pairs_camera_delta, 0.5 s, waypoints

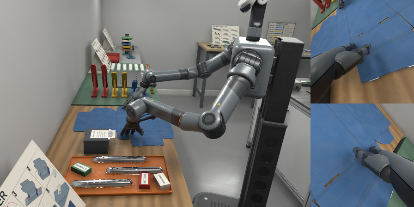R -99 22 1766, 15 88 44, -93 29 -25, 48, tips 71 87 86, 34 146 93, 6 159 94, -22 148 93. L -105 199 1328, 2 98 18, 34 16 -92, 49, tips 71 -87 86, 34 -146 93, 6 -158 94, -22 -148 93. Base. Camera 693, 5 -93 -37

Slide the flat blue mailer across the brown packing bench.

R: position x=+82 y=+12 z=-1 rotation rx=+0.5 ry=-0.2 rz=-2.5 grip=-15 thumb thumb_x=+0 thumb_y=+0 thumb_z=+0 index index_x=+0 index_y=+0 index_z=+0 middle middle_x=+0 middle_y=-12 middle_z=+14 ring ring_x=+0 ring_y=+0 ring_z=+0 | L: position x=+10 y=+9 z=-1 rotation rx=-3.0 ry=+4.1 rz=+0.0 grip=-2 thumb thumb_x=+0 thumb_y=+0 thumb_z=+0 index index_x=+0 index_y=+0 index_z=+0 middle middle_x=+0 middle_y=+3 middle_z=+2 ring ring_x=+0 ring_y=+1 ring_z=+1 | base forward=+0 left=+0 turn_left=-0.1
